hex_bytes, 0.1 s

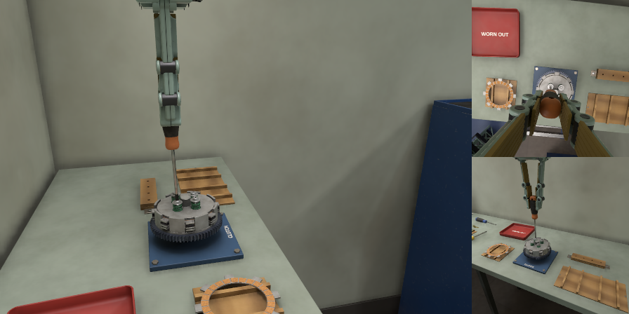R -112 125 624, 0 100 0, -20 0 98, 31. Base. Camera 395, 0 32 95, 100 0 0

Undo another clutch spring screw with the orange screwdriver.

7FE7FC8007EE7F8613E0E800800800
